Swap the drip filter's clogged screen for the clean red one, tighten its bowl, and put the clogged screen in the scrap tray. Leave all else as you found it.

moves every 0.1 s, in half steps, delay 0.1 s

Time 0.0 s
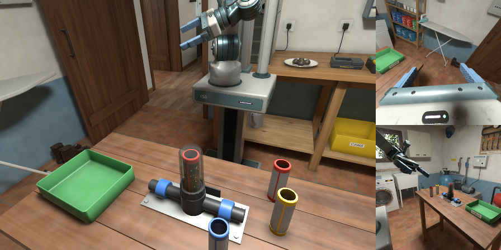C531 R491531440408539511498469595110e539457504

hold
B505500500
B518500500
B533500500
B542500500
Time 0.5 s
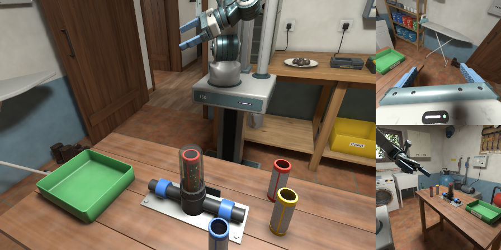C531 R490531437408539511498469595110e538457502

B540500500
B527500500
hold
hold
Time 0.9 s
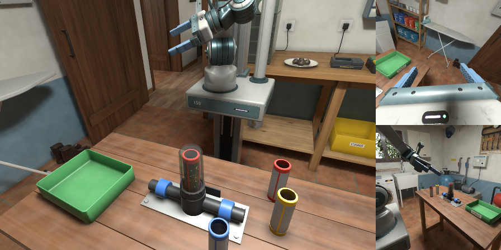C531 R483532423409539511498469595110e532457488

hold
hold
hold
hold
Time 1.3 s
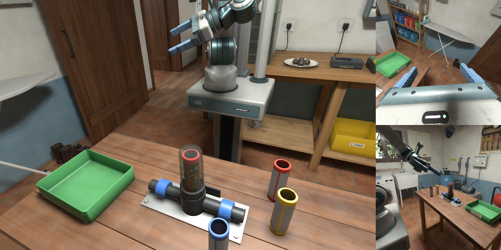C531 R483531424408539511498469595110e532457488

hold
hold
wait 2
R500502500497502499500
R501504497492506498500
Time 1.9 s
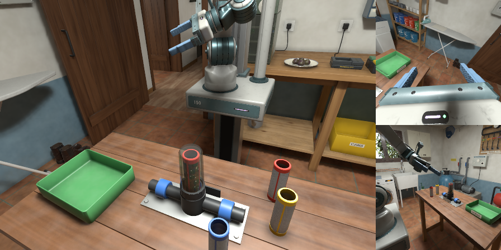C531 R483531424409539511499470595110e532457488

R502506495486512496500
R501508493481516495500
R502510492476518495500
R502512492472522495500
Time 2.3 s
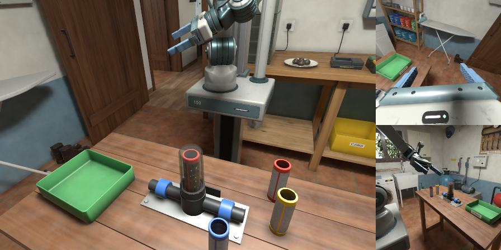C531 R484533423411543514506480598110e532457486

R504514491469528494500
R504516486465532495500
R506518483462536494500
R508518482458540494500
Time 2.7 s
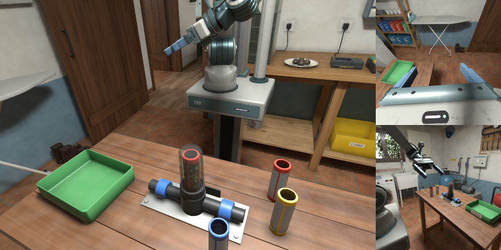C531 R484536421416550521525502597110e532456481

R509520479454546496500
R510520476452552497500
R510522474451556498500
R511522471450560501500
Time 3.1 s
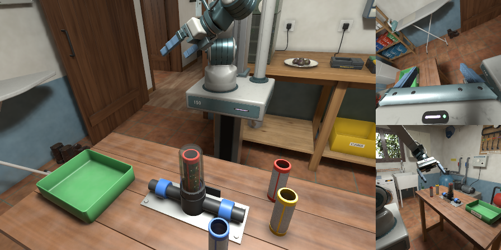C531 R486540416426561530556529578110e531457473

R512524468449564503500
R513524463448568506500
R513524458448572506500e503508448
R513524454449578508500e506510446
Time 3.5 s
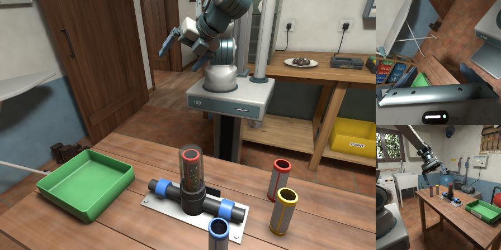C531 R489545408442572538582553522110e530458461

R516524450450580510500
R514524447452584513500
R512522443453586515500
R511522441456588516500
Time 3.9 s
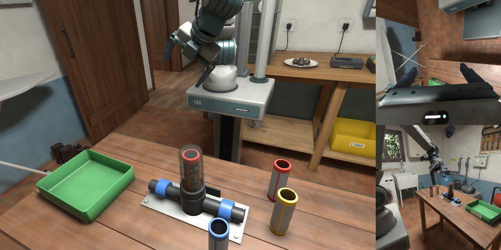C531 R492549399457581540574557464110e530460453

R510522437458588515500
R509520435460590515500e506522449
R507518432463590516500e508522449
R508518429465590515500e507524450
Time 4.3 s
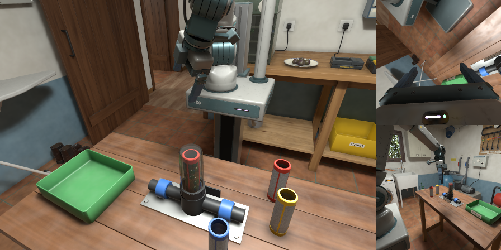C531 R494553386473588538528545415110e530464442

R505518428467590514500
R504516429469588515500
R504514429471586514500
R504514429473582513500
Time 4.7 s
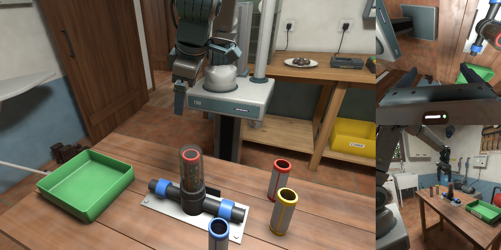C531 R495557369486595529459522411110e531471429

R502512430476580511500
R501510433477578508500
R502510435479574507500
R501508437481568506500
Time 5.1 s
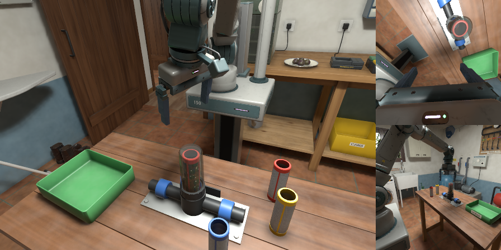C531 R496559355494598520417506444110e532476421

R502508439482564505500
R503506443484560504500
R504504450485556502500
R504504454487550501500
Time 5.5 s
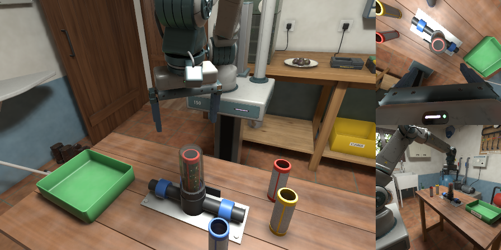C531 R496560345497599512402499479110e533480416

R503504457487544501500
R504504461489540501500
R502502467491534500500
R502502471493528499500
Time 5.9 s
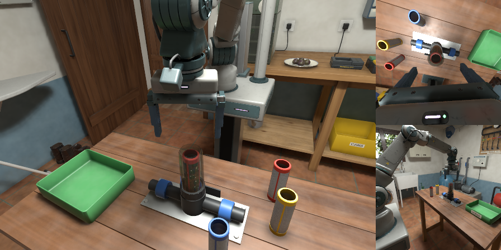C531 R497561336499600504401499513110e534485411

R501502477495522498500
R502500483495518498500
R501500490496512500500
R502500495498506501500
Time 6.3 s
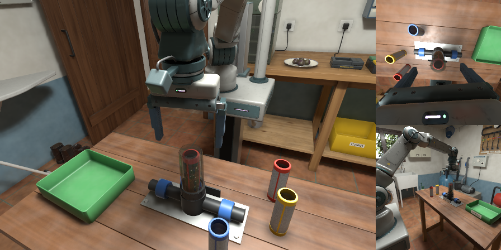C531 R497561332500600500403500526110e534487410

R501500497500502500500
hold
hold
R501500502
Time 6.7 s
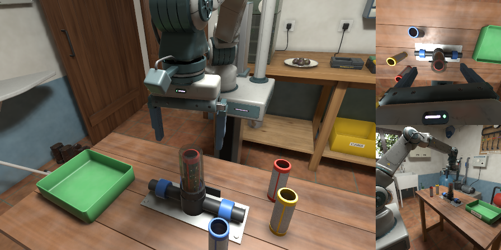C531 R497561331500600500404500528110e534487409

R501504502500500500491
R500522504
R501542506500500500487
R501562506
R502570508500500500487
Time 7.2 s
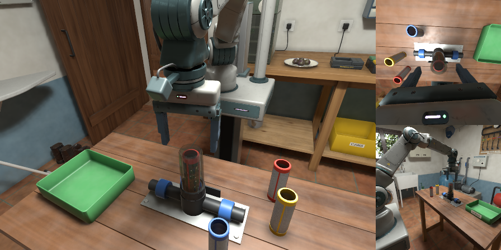C531 R497565332500600500404500528088e534487409

R501572511
R501566511500500500495e510516485
R501552506
R502536503
